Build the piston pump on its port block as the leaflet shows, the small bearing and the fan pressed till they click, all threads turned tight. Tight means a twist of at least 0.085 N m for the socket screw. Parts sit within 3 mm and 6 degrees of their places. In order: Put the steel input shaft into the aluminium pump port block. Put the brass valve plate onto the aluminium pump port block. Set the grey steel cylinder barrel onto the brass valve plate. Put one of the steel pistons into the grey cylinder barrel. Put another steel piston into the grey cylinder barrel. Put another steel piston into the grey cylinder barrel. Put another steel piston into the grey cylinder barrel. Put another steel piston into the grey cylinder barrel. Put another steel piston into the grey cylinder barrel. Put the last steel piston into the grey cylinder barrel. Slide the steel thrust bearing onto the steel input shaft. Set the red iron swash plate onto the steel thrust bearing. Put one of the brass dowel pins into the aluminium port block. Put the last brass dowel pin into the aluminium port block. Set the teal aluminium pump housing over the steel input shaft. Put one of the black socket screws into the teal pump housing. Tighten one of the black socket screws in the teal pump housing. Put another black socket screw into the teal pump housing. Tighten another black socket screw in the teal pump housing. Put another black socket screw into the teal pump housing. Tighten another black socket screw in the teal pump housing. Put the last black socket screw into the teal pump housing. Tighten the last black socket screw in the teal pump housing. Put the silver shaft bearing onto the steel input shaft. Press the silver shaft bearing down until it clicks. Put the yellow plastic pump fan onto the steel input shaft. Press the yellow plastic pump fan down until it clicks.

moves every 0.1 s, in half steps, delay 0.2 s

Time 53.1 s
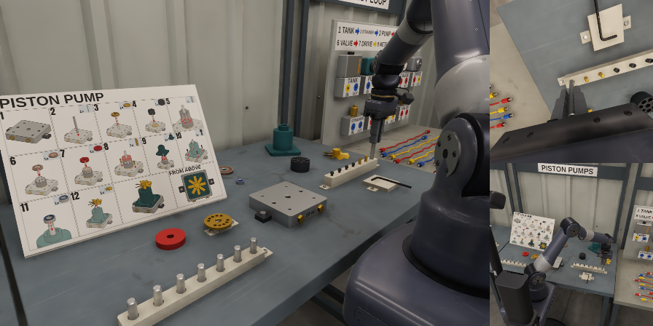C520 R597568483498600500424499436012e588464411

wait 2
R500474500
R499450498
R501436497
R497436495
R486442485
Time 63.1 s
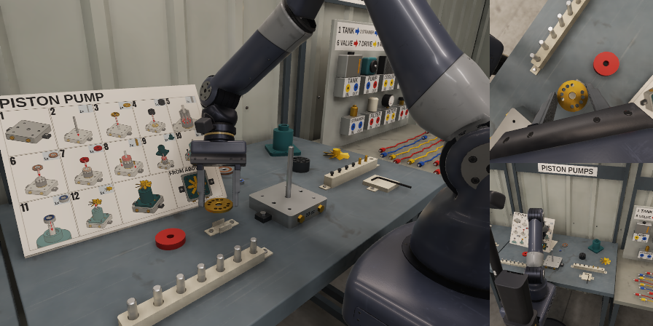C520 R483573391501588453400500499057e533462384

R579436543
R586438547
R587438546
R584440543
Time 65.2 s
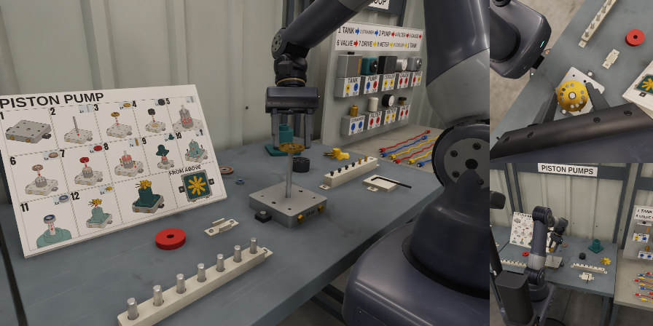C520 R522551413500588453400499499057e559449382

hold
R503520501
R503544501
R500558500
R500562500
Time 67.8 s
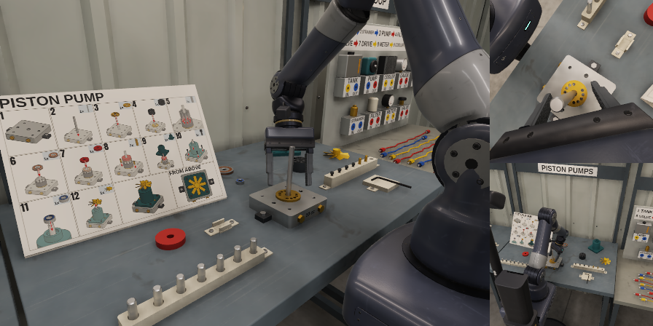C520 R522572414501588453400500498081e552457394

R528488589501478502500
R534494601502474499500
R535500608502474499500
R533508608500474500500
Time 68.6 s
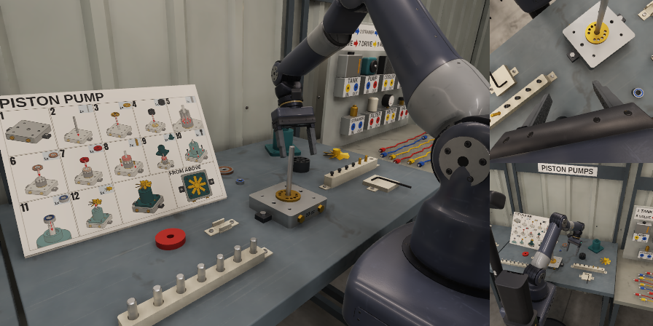C520 R535569455515589456406499465082e553470412

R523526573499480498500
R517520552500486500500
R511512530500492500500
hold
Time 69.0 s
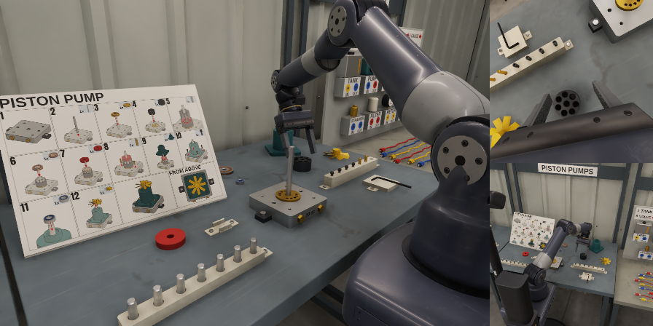C520 R540576473522588458413498451082e553486424

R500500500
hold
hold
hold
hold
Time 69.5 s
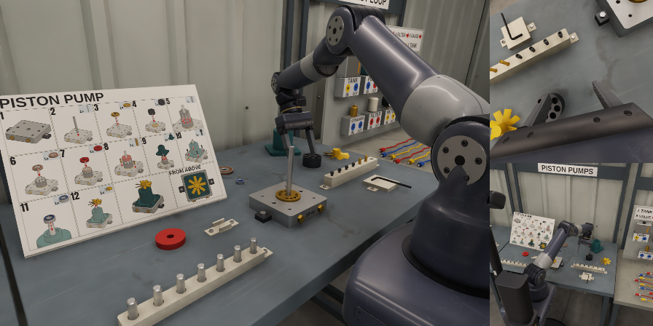C520 R541577476523588459414499449082e553490427

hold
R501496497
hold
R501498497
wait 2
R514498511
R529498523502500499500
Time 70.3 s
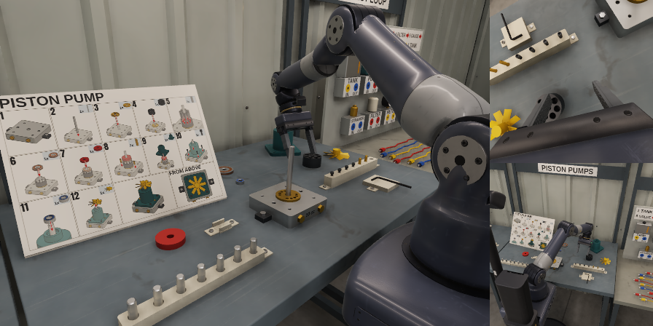C520 R541577476523588459414499449082e553490427

R541498533
R545498536
R537498531
R528500522
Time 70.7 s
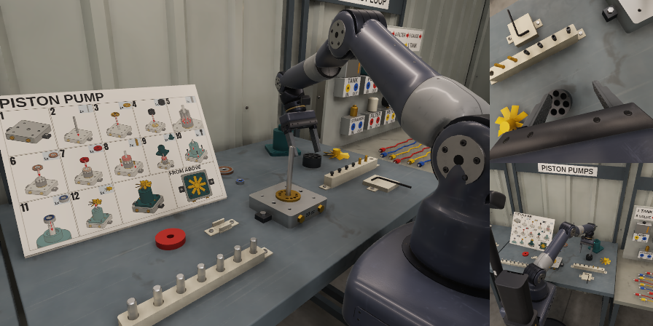C520 R546577481523588459414499449082e555492429

R514498511
hold
hold
hold
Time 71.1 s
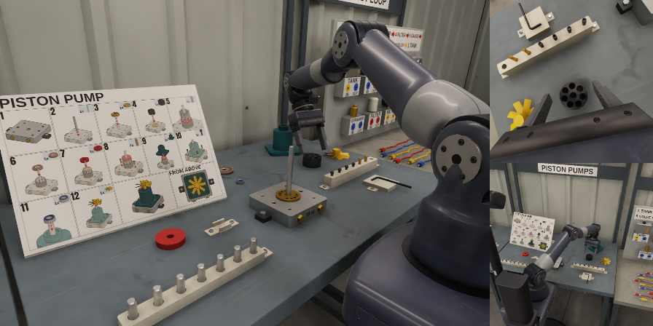C520 R552577486523588459414499449082e558497432

hold
R501516497
R502532499
R500536500
R500530500
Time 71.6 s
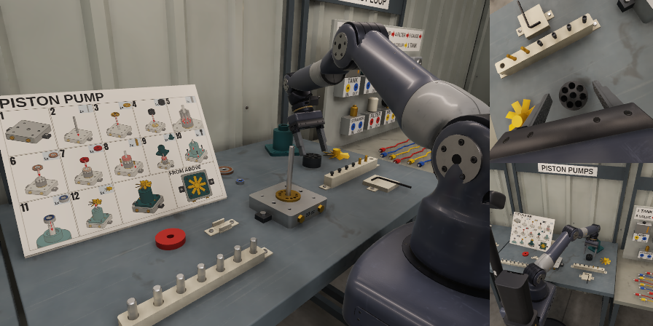C520 R552579486524588459414499449082e558497432

R501518497
hold
hold
hold
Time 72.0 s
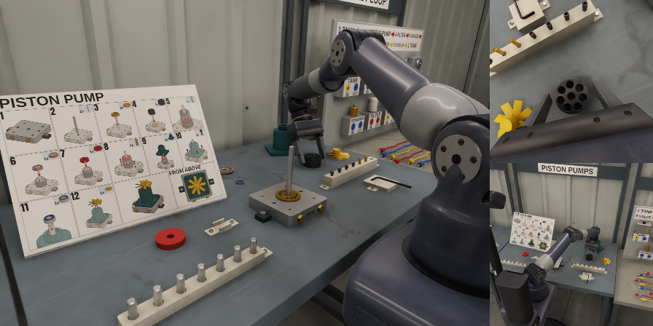C520 R552585486524588459414499449082e558501434

R501498497500500500468
hold
hold
hold
hold
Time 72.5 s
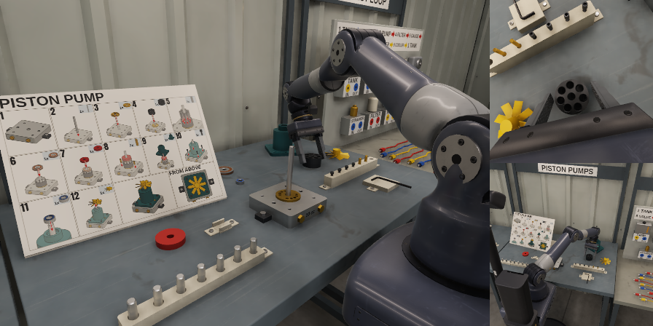C520 R552585486524588459414499449071e558500433

hold
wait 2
R500476500
R499454498
R496434488
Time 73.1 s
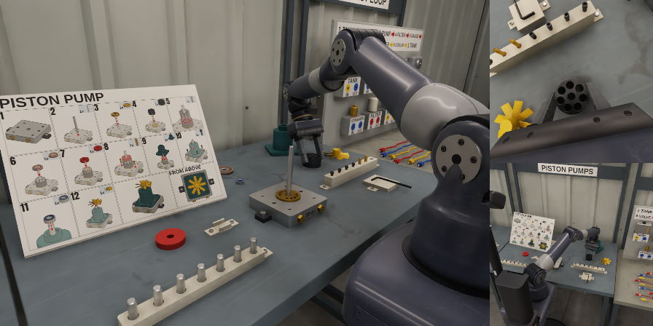C520 R552584486524588459414499449059e558500433

R490430471
R480434445500498500500
R468444422500496500500
R463448407
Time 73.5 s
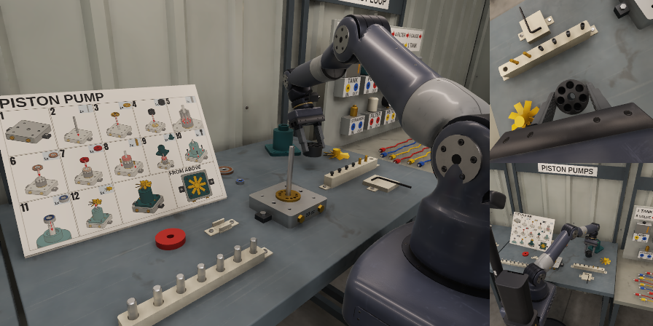C520 R551573483523588459414499449059e558492430

R462448400500498500500
R462450400500496500500
R459448400
R460448401498498501500
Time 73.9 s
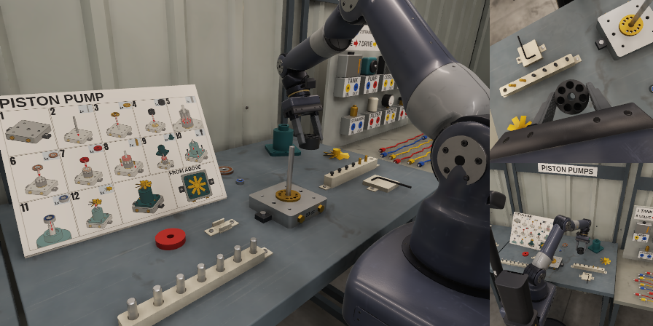C520 R544562465524589461415500447059e556473416

R462448400498496501500
R461450399
R462450400500498500500
R464450404500496500500
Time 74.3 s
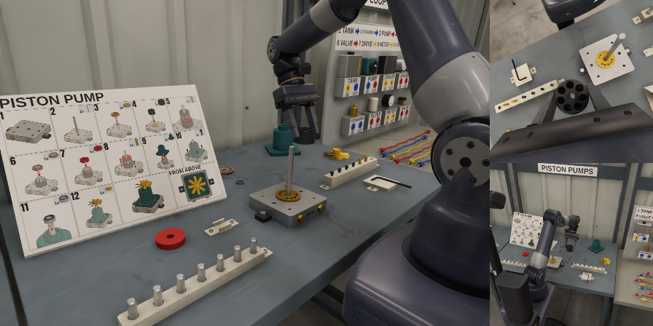C520 R535551443525589461417499444059e554459399

R465454410
R469466424497498499500
R477480440
R486504462
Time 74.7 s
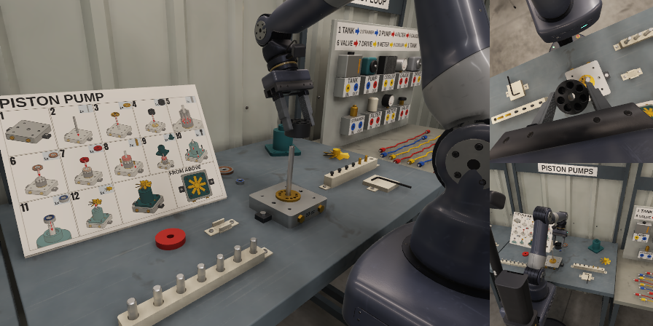C520 R527541422527589462418500442059e556450383

R492522479
R496518493
R499504498500498500500
hold
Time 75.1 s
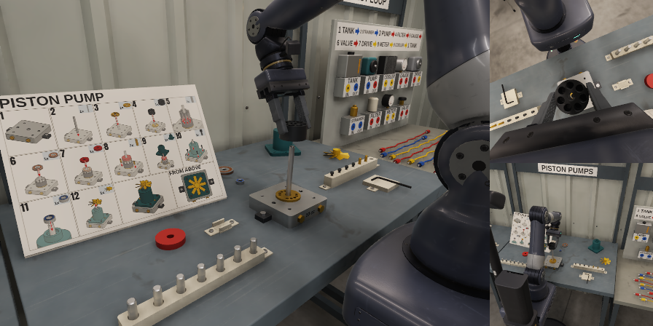C520 R523542413527588461419500442059e556449379

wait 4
R503496501
hold
R503496501
hold
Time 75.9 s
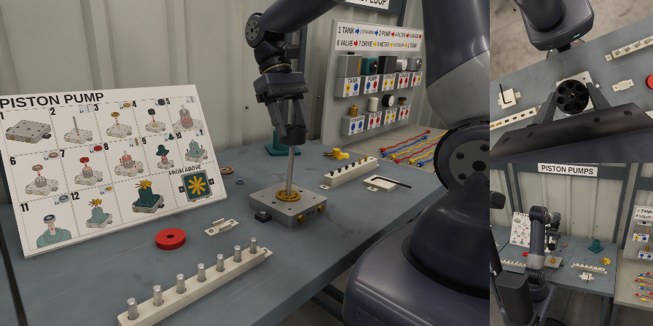C520 R523543413528588462419500441059e555449379

hold
R502508499
R502518499
R502520499
R501516502
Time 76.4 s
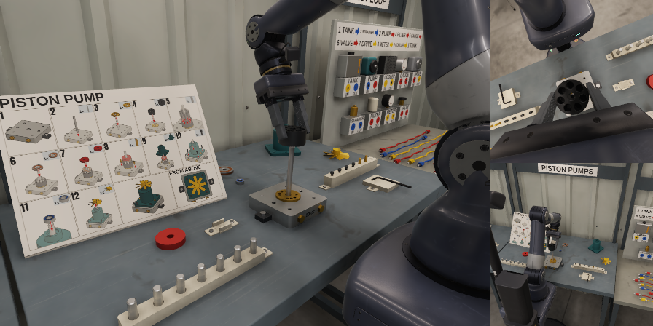C520 R523545413528588462419500441059e555449379

R503512501
hold
hold
R503500496
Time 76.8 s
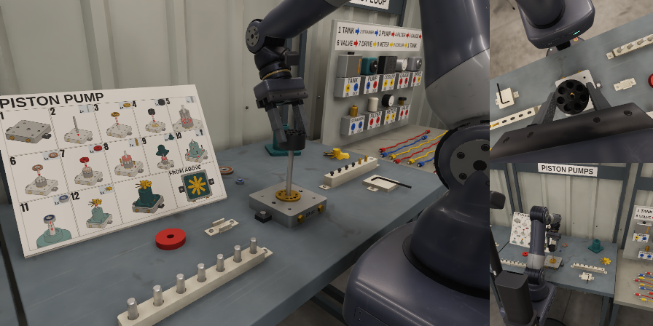C520 R523546413527588462419500441059e554450380

R501486497
R497478504
R493476512
R485484523
R475492535
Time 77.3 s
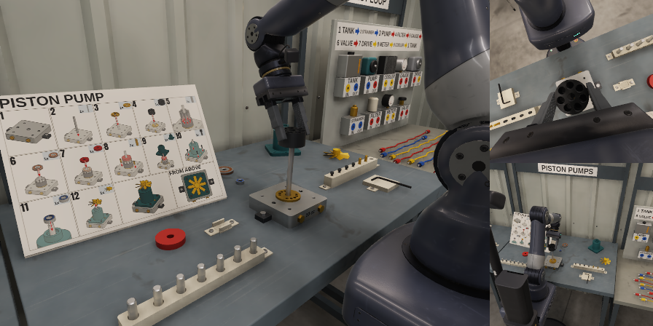C520 R522544414527588462419500441059e554450380

R474496537
R477498534
R487498520
hold
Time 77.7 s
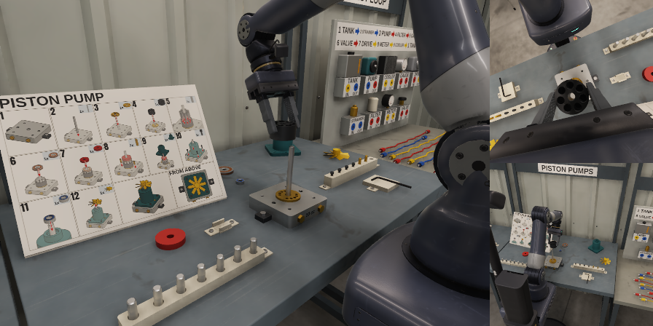C520 R517543421528588462419500441059e550454386

hold
hold
hold
R509496491501500502500
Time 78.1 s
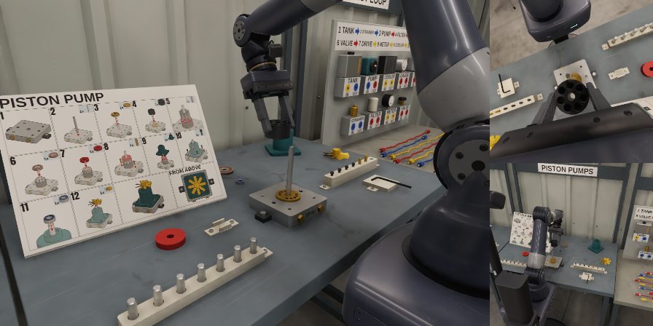C520 R516543422528588462419500441059e549454386

R516498483
R519498480501500502500
R519498480503502501500
R519498480503502501500
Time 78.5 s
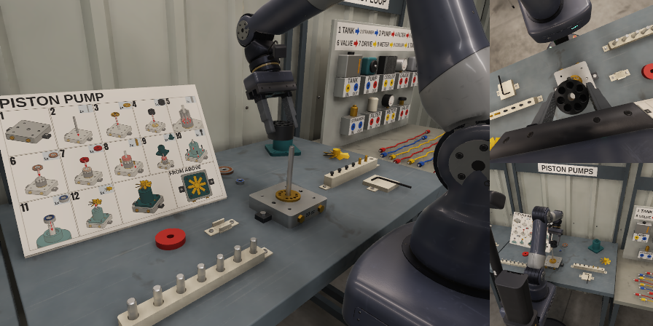C520 R518543420527589462419499441059e551453385

R517498480
R517498480501500502500
R517498480
R512506488503500501500
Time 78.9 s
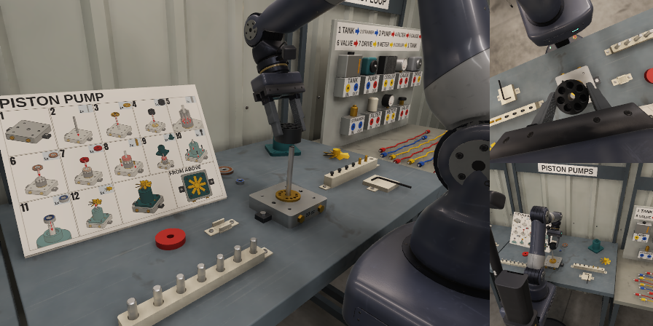C520 R521544416526589463419500442059e554450381

R504512496
R502516499
R502516499
hold
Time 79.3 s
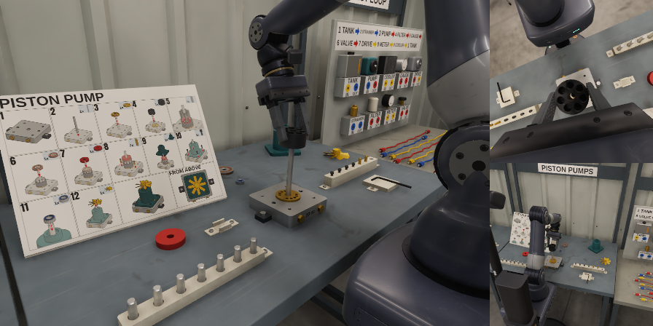C520 R523546413525590464419500442059e556449379

hold
hold
R500520500
R500542500
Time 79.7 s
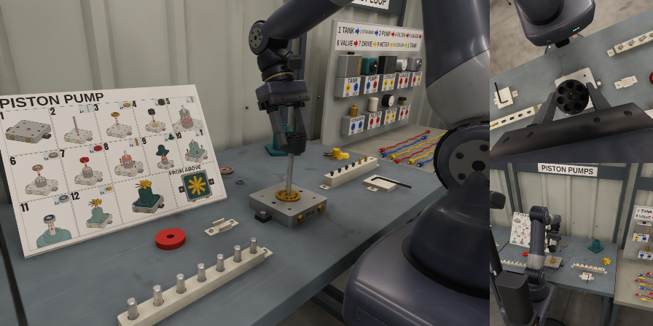C520 R523548413525590464419500442059e555449379

R500554500
R500558500
R500560500
R502560499
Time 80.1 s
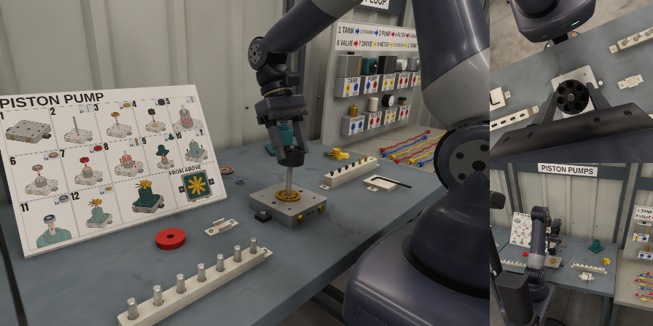C520 R523557413525590464418500442059e552451383

R502556499
R500548500
R500536500
R502522499
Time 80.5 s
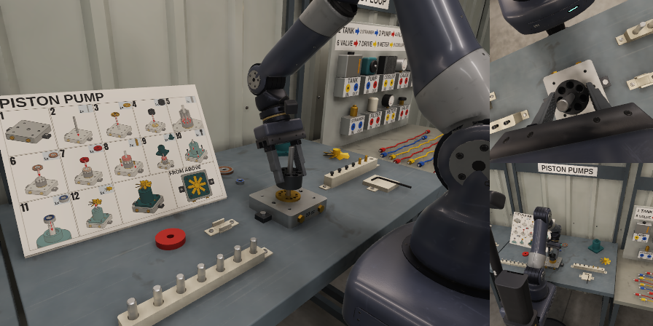C520 R523572413525590464418500442059e546457390

R503508501
hold
hold
R502498499500500500515
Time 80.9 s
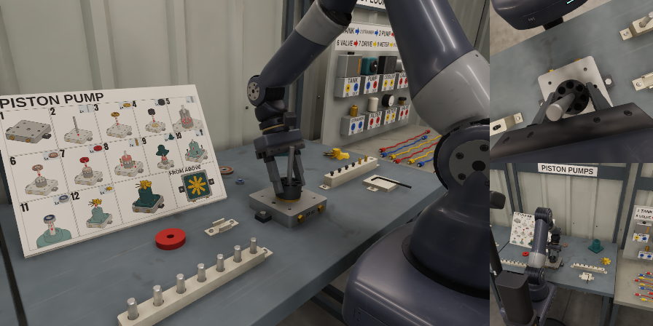C520 R523575413525590464418500442059e545458391

hold
hold
hold
R502488499
R502464499
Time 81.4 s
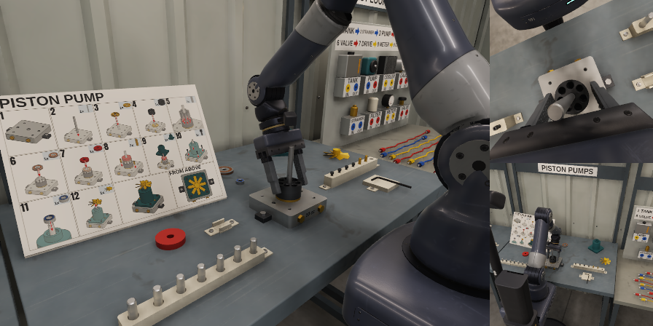C520 R523575413525590464418500442074e545458391

R501446502
R502440499
R502438499
R501438497
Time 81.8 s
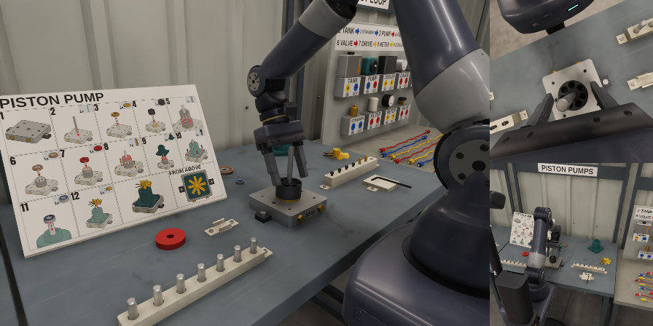C520 R523569413525590464418500442074e547456388

R506448486504504500460
R515466466509512500460
R516490443515524499460
R509516424520534499461
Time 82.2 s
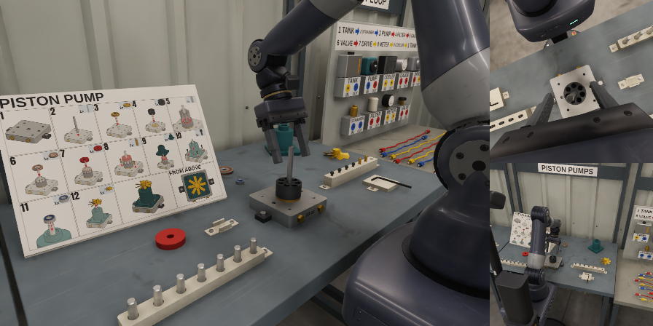C520 R523556412525590465418500443072e553451381

R492534412524542499500
R467542407530550501500
R446544408529556506500
R434544412528558506500
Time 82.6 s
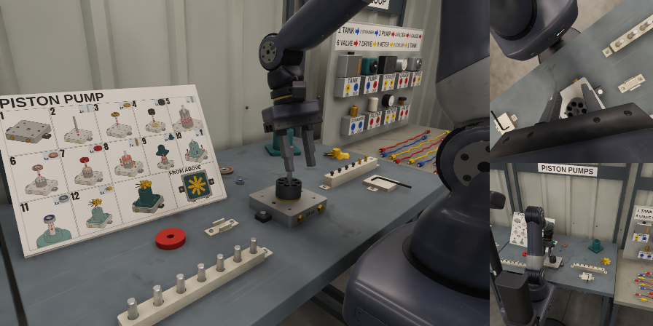C520 R524558396518595474407508465036e560445369

R429542419524554508500
R431540427521550512500
R443534439517544512500
R457524454511534508500
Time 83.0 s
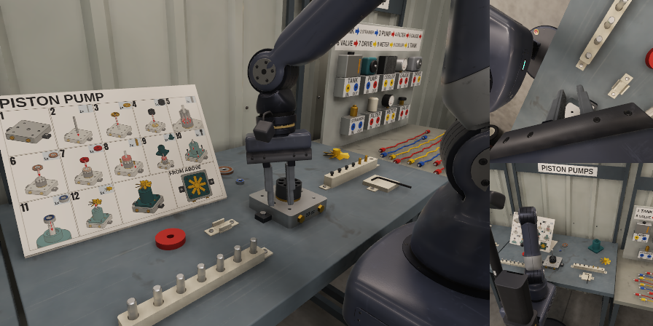C520 R511568377508599490401509508024e557445361

R473514473507520505500
R488504490
hold
hold
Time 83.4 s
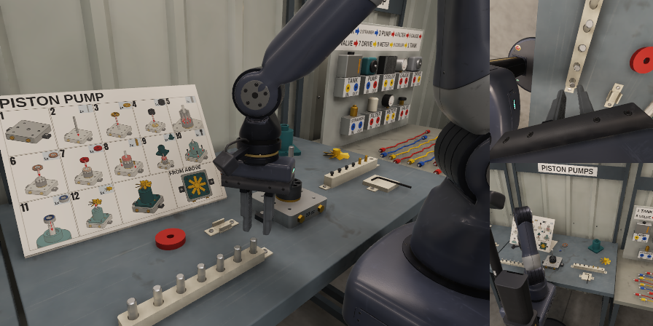C520 R501574367501600500406501533024e550446357

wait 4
R501500502
hold
hold
hold
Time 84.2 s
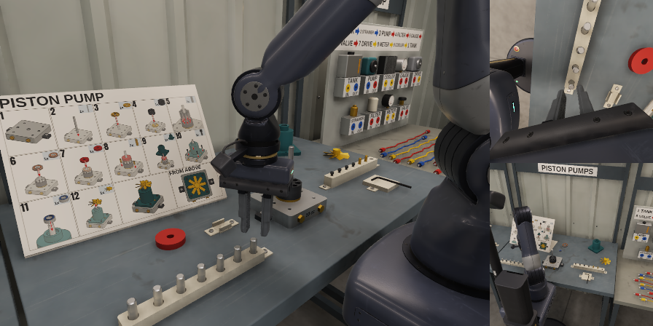C520 R501574367501600500406501533024e550446357

R502512504
R500526504
R501528502500502500500
R501522502
R501512502
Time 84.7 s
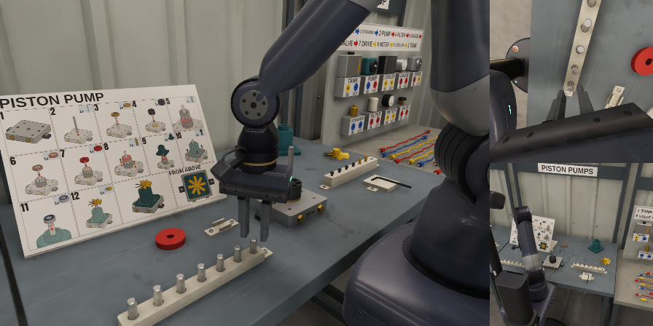C520 R500578367501600500406501533024e547448358

hold
hold
R502498499500500500476
hold
hold
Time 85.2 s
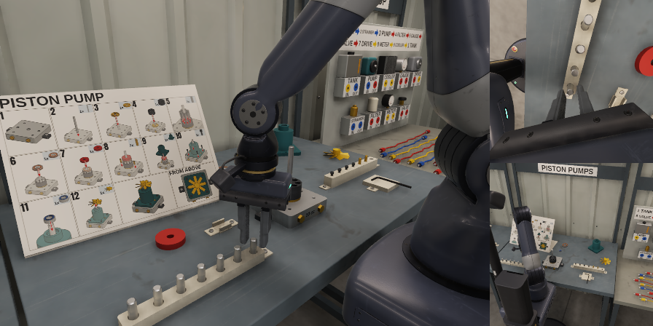C520 R501580367501600500406501534024e544449358

hold
hold
hold
hold
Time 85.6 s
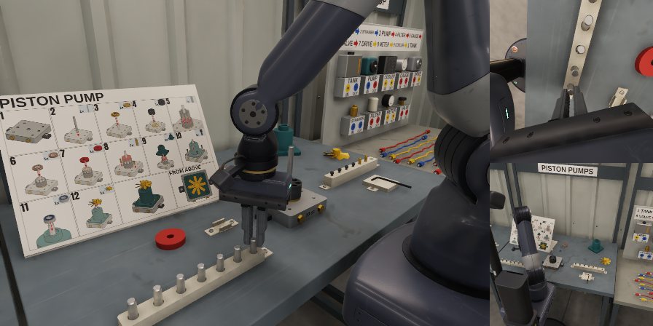C520 R501580367501600500406501534010e544449358

hold
R503474501
R503450501
R504436503
R506430513
R519426538
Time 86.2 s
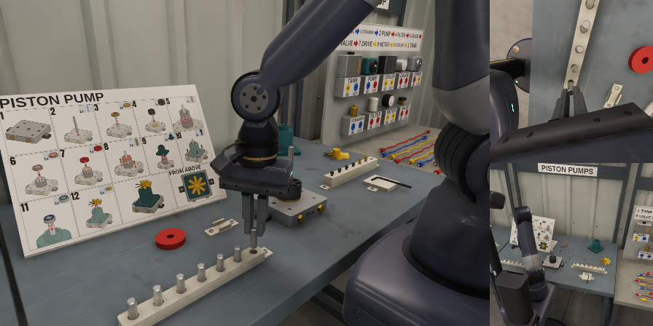C520 R501573367501600500406500534010e549447357

R532424565
R543428583
R548430592
R548430597
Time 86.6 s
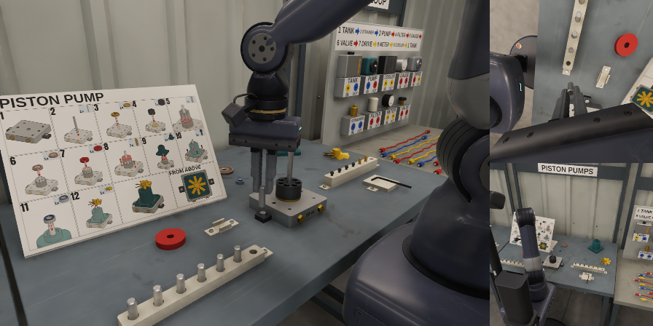C520 R505557377500600499406500534010e564443356

R549432599502498499500
R550440602
R551452604
R547468595
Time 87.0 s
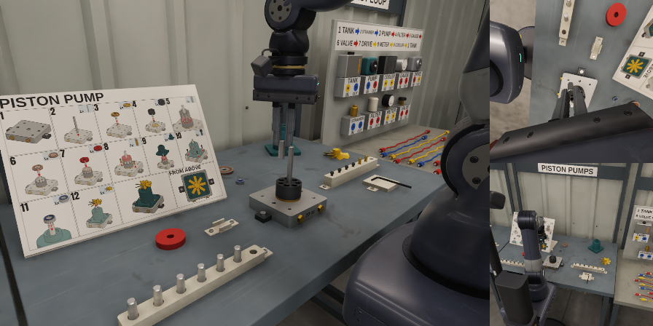C520 R515542398500600499406500533010e575441354

R539484579
R527496554
R514504529
R506510513
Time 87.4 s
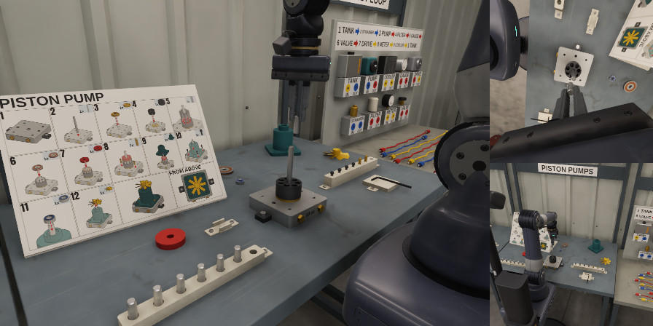C520 R525536418500600499406500533010e574442358

R502512504
R500514500
R500514500
R503514501
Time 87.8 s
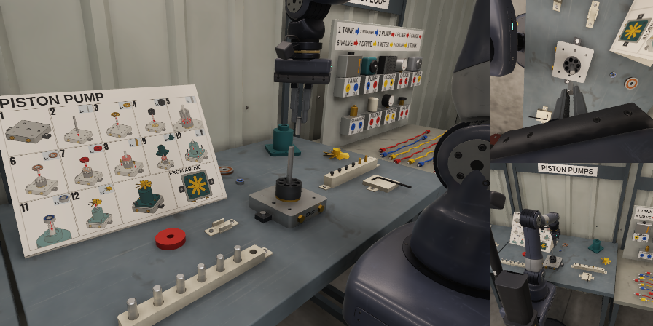C520 R526538419500600500406500533010e573442359

R502514499
R502514499
R500516500
R500532500
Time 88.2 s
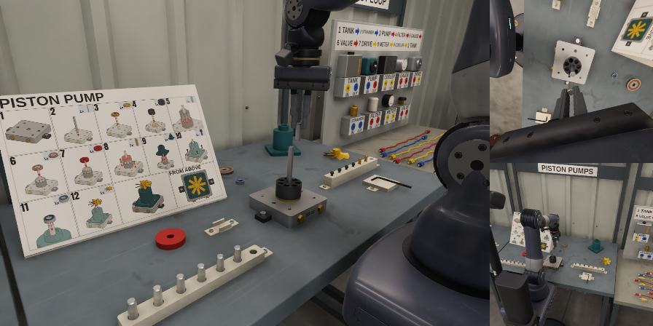C520 R526541419500600500406500533010e572442360

R502548499
R503562501
R501568502
R500560500
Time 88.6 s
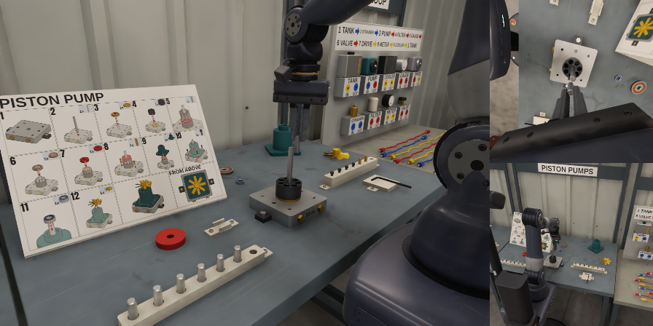C520 R526549419500600500406500533010e570443363

R502548499
R502526499
R500508500
hold
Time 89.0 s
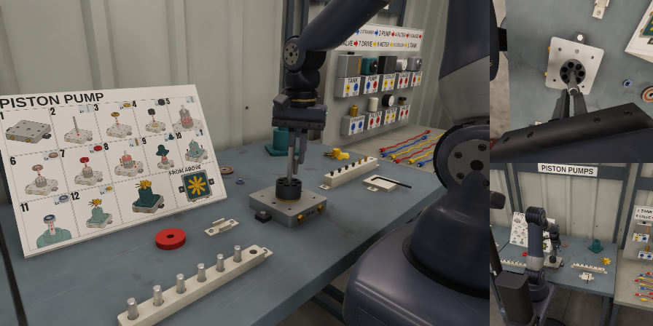C520 R526562419500600500406500533010e564445370

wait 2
R502508499
R502518499
R502522499
R502518499
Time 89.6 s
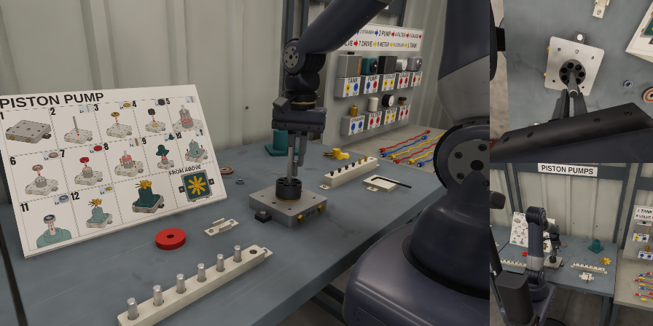C520 R526563419500600500406500533010e564445371

R500510500
hold
hold
R502518499
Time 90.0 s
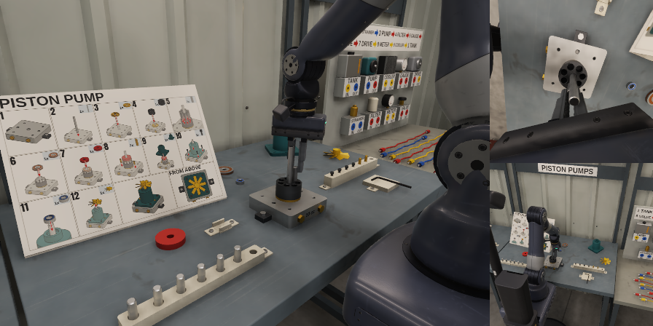C520 R526566419500600500406500533010e562446373

R502528499
R502528499
R502526499
R502524499
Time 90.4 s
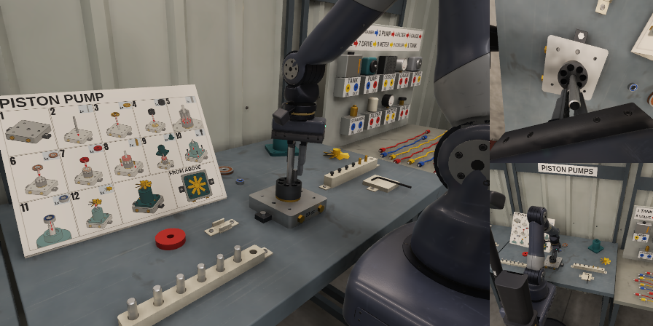C520 R526568419500600500406500533010e561446374

R502522499
hold
hold
R502506499
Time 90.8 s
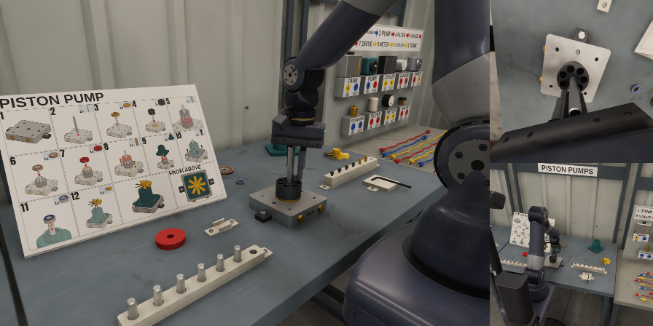C520 R526571419500600500406500533010e560447376

R502500499500500500510
R502498499500500500506
hold
hold
R500494500
